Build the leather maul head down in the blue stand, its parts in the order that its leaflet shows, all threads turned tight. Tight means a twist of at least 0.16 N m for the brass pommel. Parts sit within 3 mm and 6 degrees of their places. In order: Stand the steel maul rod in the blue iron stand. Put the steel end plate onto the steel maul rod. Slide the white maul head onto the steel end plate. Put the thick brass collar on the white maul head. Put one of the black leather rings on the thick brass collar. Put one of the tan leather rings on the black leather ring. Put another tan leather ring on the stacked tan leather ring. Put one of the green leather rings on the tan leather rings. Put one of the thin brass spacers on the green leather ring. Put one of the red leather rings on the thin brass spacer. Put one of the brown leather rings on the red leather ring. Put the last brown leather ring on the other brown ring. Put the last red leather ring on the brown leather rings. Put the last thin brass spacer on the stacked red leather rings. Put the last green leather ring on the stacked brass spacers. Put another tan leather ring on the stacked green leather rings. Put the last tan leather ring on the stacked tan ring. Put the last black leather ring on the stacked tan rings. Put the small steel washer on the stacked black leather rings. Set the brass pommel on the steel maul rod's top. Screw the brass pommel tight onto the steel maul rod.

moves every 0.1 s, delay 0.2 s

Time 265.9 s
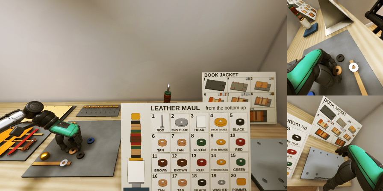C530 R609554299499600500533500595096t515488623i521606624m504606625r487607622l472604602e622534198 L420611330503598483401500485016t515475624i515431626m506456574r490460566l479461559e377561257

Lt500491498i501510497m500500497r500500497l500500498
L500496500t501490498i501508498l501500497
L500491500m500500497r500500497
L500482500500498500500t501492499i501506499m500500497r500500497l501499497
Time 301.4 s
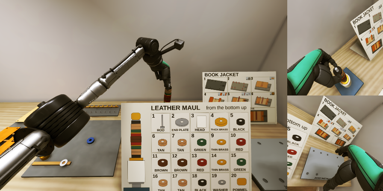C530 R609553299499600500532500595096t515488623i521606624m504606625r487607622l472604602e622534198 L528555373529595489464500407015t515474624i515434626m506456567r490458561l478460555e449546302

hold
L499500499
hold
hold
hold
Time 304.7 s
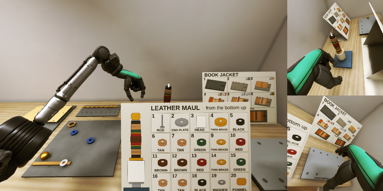C530 R609554299499600500532500595096t515488623i521606624m504606625r487607622l472604602e622534198 L488565359516596478411504454022t515479624i515427625m506457574r490460566l478461559e421559297

L474512484501519500500
L474512484501519500500
L473512483500519500500
L474512483500520500500e489501494
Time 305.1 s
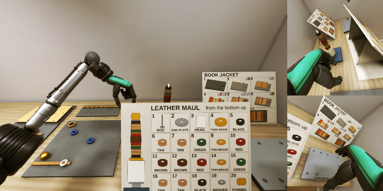C530 R609554299499600500532500595096t515488623i521606624m504606625r487607622l472604602e622534198 L477570352509597477402505480022t515479624i515427625m506457574r490460566l478461559e415562294

L474513483501519501500e486498494
L474512483501519501500e483494493
L473512483501519500500e481492493
L473511484501519500500e481490492
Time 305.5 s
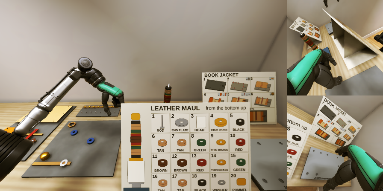C530 R609554299499600500532500595096t515488623i521606624m504606625r487607622l472604602e622534198 L465576345502597477400504509022t515479624i515427625m506457574r490460566l478461559e409562291

L474512483501519500500e482489492
L474512483501519500500e482488491
L472513482500519500500e482489490
L469514480501519500500e480489488
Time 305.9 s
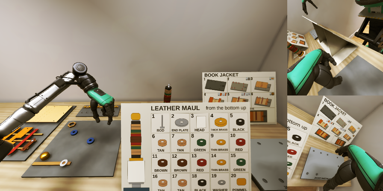C530 R609554299499600500532500595096t515488623i521606624m504606625r487607622l472604602e622534198 L454581338496598480407504536022t515479624i515427625m506457574r490460566l478461559e401558288

L467515479501519500500e479488485
L467516479501519500500e480490484
L468517479501519500500e483493485
L470517480501519500500e485494486
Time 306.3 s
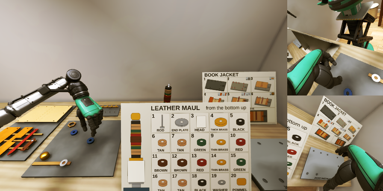C530 R609554299499600500532500595096t515488623i521606624m504606625r487607622l472604602e622534198 L441587330491598483419503558022t515479624i515427625m506457574r490460566l478461559e394554283

L473517482501519501500e488495487
L476517484501519501500e490495489
L478517486501517500500e491495490
L478518486500513500500
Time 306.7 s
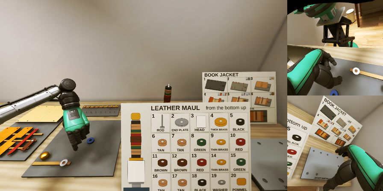C530 R609554299499600500532500595096t515488623i521606624m504606625r487607622l472604602e622534198 L428595322486598489441500581022t515479624i515427625m506457574r490460566l478461559e386551276

L480520487500509500500
L484521489
L489516493
L495508497
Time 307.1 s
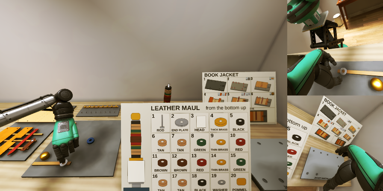C530 R609554299499600500532500595096t515488623i521606624m504606625r487607622l472604602e622534198 L420603317485599492453500588022t515479624i515427625m506457574r490460566l478461559e383551272

hold
hold
hold
hold
Lt500498500i500501500
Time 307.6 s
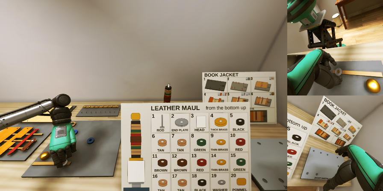C530 R609554299499600500533500595096t515488623i521606624m504606625r487607622l472604602e622534198 L418606316485599492452500588022t515479624i515427625m506457574r490460566l478461559e382552270

L501501500t500496500i500503500
L501503500t500499500i500501500
L501504500t500497500i500502500
L500505500t500501500i499500500
L500505500
L500505500
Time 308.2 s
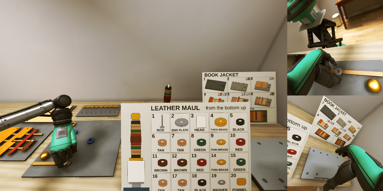C530 R609554299499600500533500595096t515488623i521606624m504606625r487607622l472604602e622534198 L418607316485598492452500588018t515476624i515429625m506457574r490460566l478461559e382552270

L500505500
L500505500
L500504500
L499503500
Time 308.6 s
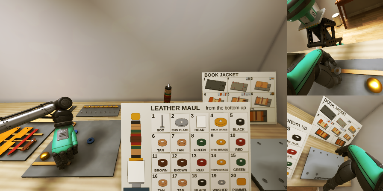C530 R609554299499600500532500595096t515488623i521606624m504606625r487607622l472604602e622534198 L419610316485599492452500588020t515478624i515429625m506457574r490460566l478461559e383553270

L499503499
L500503499
L500503500
L500500500
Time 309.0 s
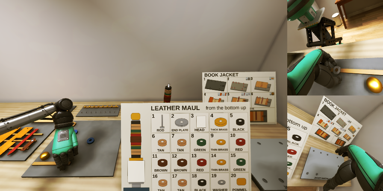C530 R609554299499600500532500595096t515488623i521606624m504606625r487607622l472604602e622534198 L418611316485599492452500588020t515478624i515429625m506457574r490460566l478461559e383553270

hold
hold
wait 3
Lt500497500i500503500
Lt500496500i500504500
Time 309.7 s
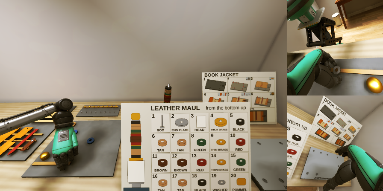C530 R609554299499600500532500595096t515488623i521606624m504606625r487607622l472604602e622534198 L418611316485599492452500588020t515477624i515429625m506457574r490460566l478461559e383553270

Lt500496500i500504500
Lt500496500i500504500
Lt500496500i500504500
Lt499496500i500505500
Lt500499500i500501500
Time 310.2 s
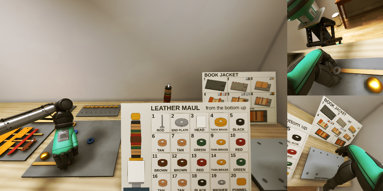C530 R609554299499600500532500595096t515488623i521606624m504606625r487607622l472604602e622534198 L418611316485599492452500588014t515474624i515433625m506457574r490460566l478461559e383553270

L500500500t500495499i501505499m500499499r500500499
Lt500491498i501508498m500500497r500500497l501500497
Lm500500497
L500498500t500490498i501509498m500500497r500500497
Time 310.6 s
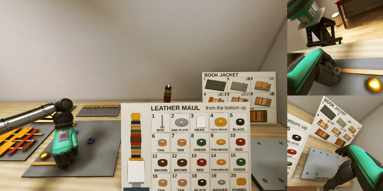C530 R609554299499600500532500595096t515488623i521606624m504606625r487607622l472604602e622534198 L418611316485599492452500588012t515473625i515434626m506456573r490460565l478461559e383553270

L500493500m500500497r500500497l501499497
L500485500500499500500t501491498m500500497r500500497
L500477500500493500500m500500497r500500497l500499498
L500472500500487500500t501494498i501507498m500500497r500500497l500500498
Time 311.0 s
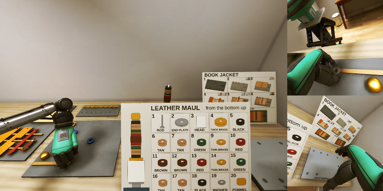C530 R609554299499600500532500595096t515488623i521606624m504606625r487607622l472604602e622534198 L418609316485599492452500588011t515472624i515435626m506456569r491460561l479461555e382552270

L501473501500483500500t501496499i501505499m500500497r499499498l500499499
L504477503500481500500m500499499r499498500l500499500
L508480505500481500500i500504499m500500501
L512480508500481500500r500499501l500500501
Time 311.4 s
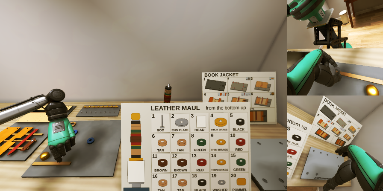C530 R609554299499600500532500595096t515488623i521606624m504606625r487607622l472604602e622534198 L419599316486598489439500579011t515472624i515435625m506456566r490460558l479460553e381550268

L518480511500481500500
L524480513500481500500
L529480516500481500500
L534479519500481500500e508494513
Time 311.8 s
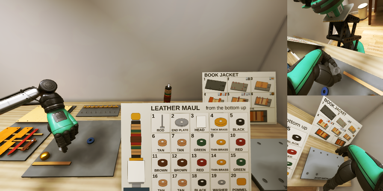C530 R609554299499600500533500595096t515488623i521606624m504606625r487607622l472604602e622534198 L425590320490598485417500556012t516472624i515435626m506457567r490458559l478459554e381548268

L538479522500481500500
L539479523501482500500
L536482521501481500500t500493499i501507499
L533484518501481500500i501507498
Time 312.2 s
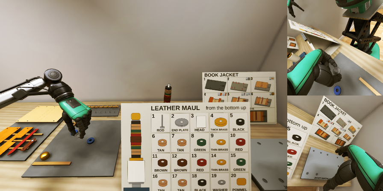C530 R609554299500600500533500595096t515488623i521606624m504606625r487607622l472604602e622534198 L440581328495598483405500531012t516472624i515435626m506457567r490458559l478459554e385546275

L531486517501481500500t500492498i501509498m500499499r500500499l500500499
L530486517501481500500t501491498m500499498r500499498
L531485517501481500500m500499498l500499498
L531485517501481500500m500499498r500499498e509491510
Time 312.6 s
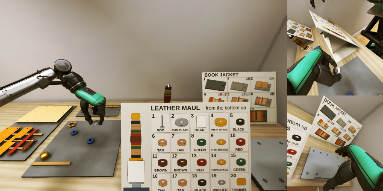C530 R609554299500600500532500595096t515488623i521606624m504606625r487607622l472604602e622534198 L455574336499598482400500504011t515472625i515435626m506456566r490458559l478459553e389545280

L531485517500481500500
L530485517500481499500
L530485517501481499500
L531485517501481500500
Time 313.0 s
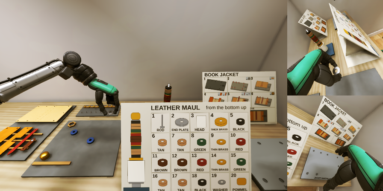C530 R609553299500600500533500595096t515488623i521606624m504606625r487607622l472604602e622534198 L468567343504598482403499476011t516471625i515435626m507455564r490457557l478458552e394541285

L532485518501481500500
L534484519501481500500
L539482522501482500500e527482516
L543480523500482500500
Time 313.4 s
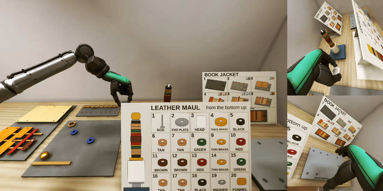C530 R609553299500600500533500595096t515488623i521606624m504606625r487607622l472604602e622534198 L480562350508598484412500453011t516471625i515435626m507455564r490457557l478458552e399539289

L543480523501481500500
L540483522501481501500
L536484520501481501500
L531486518501481500500
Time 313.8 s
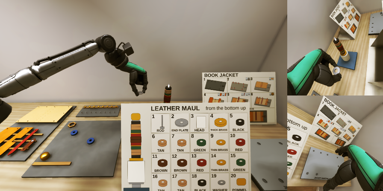C530 R609554299499600500533500595096t515488623i521606624m504606625r487607622l472604602e622534198 L500554360513598487430500429011t516471625i515435626m507455564r490457557l478458552e417530297

L526489515501481500500
L524492513501482500500
L524496513501485500500e531488503
L524500513500490500500e531490501
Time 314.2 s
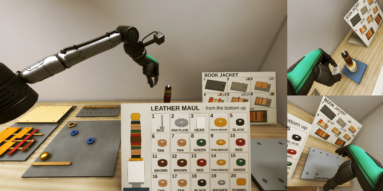C530 R609554299500600500533500595096t515488623i521606624m504606625r487607622l472604602e622534198 L513548368515598491451500413011t516471625i515435626m507455564r490457557l478458552e431524300

L522505512500495500500e530497502
L517507510t500494498i501507498m500500499
L509505505t500496499i501505499m500501501r500500501
Lm500501502r500501502l501501502
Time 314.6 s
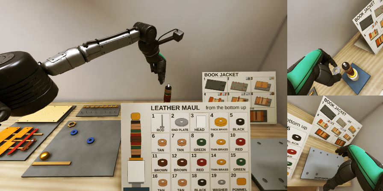C530 R609554299499600500533500595096t515488623i521606624m504606625r487607622l472604602e622534198 L522549373516598493463499407012t516471625i515435626m507455564r490457557l478458552e443522300

Lm500501503
Lm500500503r500501502l501501502
hold
L503500499
